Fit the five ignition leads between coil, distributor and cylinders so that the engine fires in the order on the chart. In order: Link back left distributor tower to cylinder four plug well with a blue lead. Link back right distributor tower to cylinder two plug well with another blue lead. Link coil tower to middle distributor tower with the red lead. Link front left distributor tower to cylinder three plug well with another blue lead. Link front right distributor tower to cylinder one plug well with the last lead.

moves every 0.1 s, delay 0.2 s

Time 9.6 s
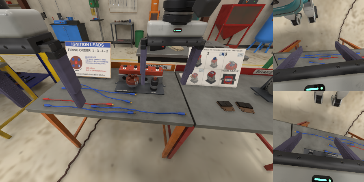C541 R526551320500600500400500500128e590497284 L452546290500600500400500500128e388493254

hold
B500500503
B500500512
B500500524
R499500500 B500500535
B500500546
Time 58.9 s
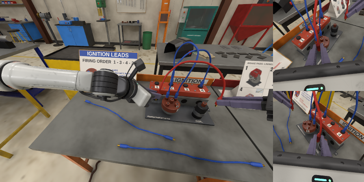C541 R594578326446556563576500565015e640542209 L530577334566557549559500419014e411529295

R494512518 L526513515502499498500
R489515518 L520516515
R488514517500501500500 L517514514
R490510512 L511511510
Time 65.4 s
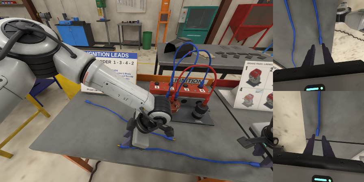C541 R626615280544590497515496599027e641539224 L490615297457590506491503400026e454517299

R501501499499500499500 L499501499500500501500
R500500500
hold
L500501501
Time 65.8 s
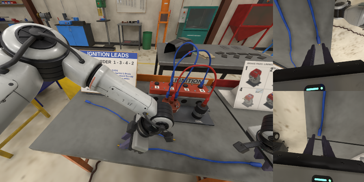C541 R627617278550587494512500599027e641540227 L487617296450587506488500401026e457519299

R501504501 L500504500
R502508501500499500500 L501509499
R503513501 L501513499
R503515501 L500515499
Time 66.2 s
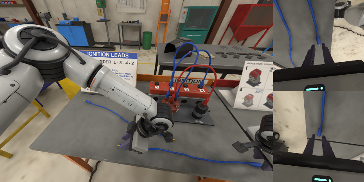C541 R628618278550587494512500599027e641540227 L487618296451587506489500401026e457519299

R502514501 L500514499
R500512500 L501512499
R500508500 L501508500
R500504500 L500504501
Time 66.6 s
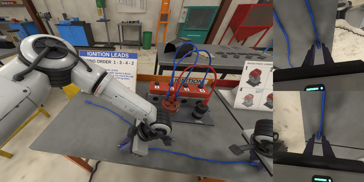C541 R629624279550586494511500599027e641541229 L487625295450587506489500401026e459523299

L500502500
hold
R499501500500500500474 L500502500500500500474
hold
hold
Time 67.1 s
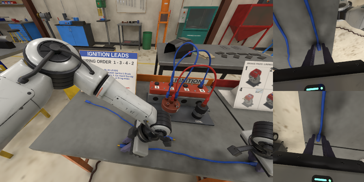C541 R629626279550586494511500599027e641542229 L488626295450587506489500401026e460525299

hold
hold
hold
L499502502500500500500
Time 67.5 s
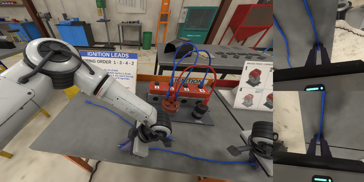C541 R628626279550586494511500599015e641542230 L488626295450587506488500401014e460525300

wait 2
R500496501500500503500 L499497502500500497500
R500489501501500507500 L500492502500500494500
R500477500502500512500 L501481500499500488500
R498467500502500517500 L502472500497500483500
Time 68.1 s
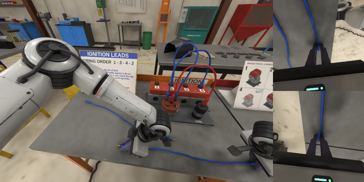C541 R628625279548587494511500599015e641541228 L487626295452587506488500401014e458524299

R496459501503500522500e495494458 L504464501496500478500e438475494
R493453502503500525500e494501463 L508460502496499474500e431480488
R490452502503501528500 L512459503497499472500e430491484
R487454504503501528500 L515461505496499472500e436502482
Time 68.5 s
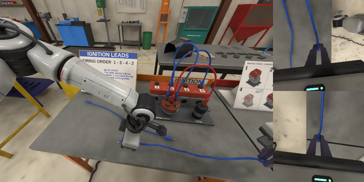C541 R628612279525597497511500599015e640537212 L489614296475597503488500401014e438515298

R484457508503501528500 L519464509496498473500
R482460512503502528500 L524467512497496473500
R479465520504504527500 L528471516498494473500
R478470527504506526500 L530474519499491473500
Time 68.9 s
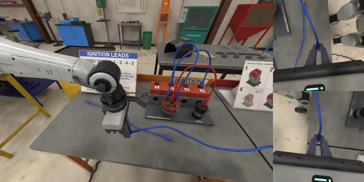C541 R622591281483598503512499599015e639538205 L495596298518598499491500400014e410514291

R478475537505508525500 L532479523500489474500
R478480546506509523500 L534483525502487476500
R480485555506511520500 L534487527503484479500e497507500
R483490562506512518500 L532491528503482481500
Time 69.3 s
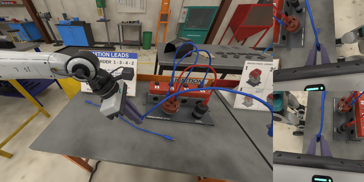C541 R612577293446583512521499598015e640539212 L508585307555583502504500400014e399523286

R486493567506513514500 L529494526504481485500
R488496570505513511500 L526497524504482488500
R490498570505513509500 L525498522504482491500
R491500569504513507500 L523498523504482492500
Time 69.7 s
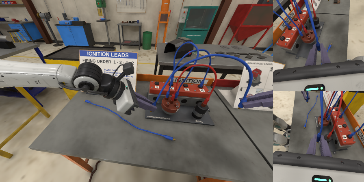C541 R604571319429564529537500593015e641539226 L522580319573565523530501405014e400524288

R490501565504512505500e494501537 L519497521504483493500
R487503558503511504500e492501534 L516498517503486494500
R482508548502508503500e491501530 L514501513502490496500
R476513539502505501500 L512504511501494497500
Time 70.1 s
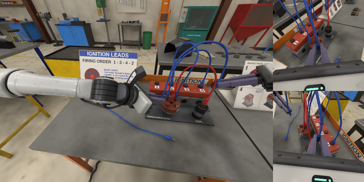C541 R599570349428553545553500585015e639540244 L532579328571554545553501415014e409535295

R472517531 L513508512501497498500
R471520524500501500500 L516513512
R475519518 L517515513
R481516514 L516514513
